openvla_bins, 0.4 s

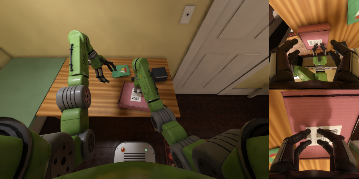R 32 0 775, 0 53 84, -17 83 -53, 16, tips 18 -16 147, 18 16 146, -18 16 147, -18 -16 146. L -167 -95 674, 44 61 66, 34 -79 51, 90, tips 18 53 147, 18 -53 147, -18 -53 146, -18 53 147. Base. Head 0 57. Camera 744, 0 -54 -84

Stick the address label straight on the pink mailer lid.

134 123 117 138 129 127 91 128 115 128 128 142 128 128 142 128 128 115 127 128 128 128 128 128 128 183 128 128 128 128 128 128 128 128 128 128 128 128 128 128 128 128 128
